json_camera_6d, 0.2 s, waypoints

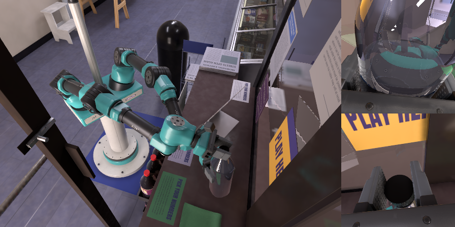R 187 123 696, 93 37 -4, -30 68 -66, 34. L 196 231 792, 35 64 -69, -93 31 -18, 79. Camera 1801, 1 -67 -74
{"right": {"position": [0.187, 0.123, 0.696], "rotation": [0.214, -0.630, -0.746, -0.302, 0.684, -0.664], "gripper": 0.034}, "left": {"position": [0.196, 0.231, 0.792], "rotation": [-0.095, -0.705, -0.703, -0.933, 0.309, -0.184], "gripper": 0.079}}

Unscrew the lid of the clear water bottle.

{"right": {"position": [0.188, 0.124, 0.697], "rotation": [0.215, -0.649, -0.730, -0.225, 0.694, -0.684], "gripper": 0.044}, "left": {"position": [0.198, 0.230, 0.792], "rotation": [-0.083, -0.712, -0.697, -0.934, 0.299, -0.194], "gripper": 0.070}}
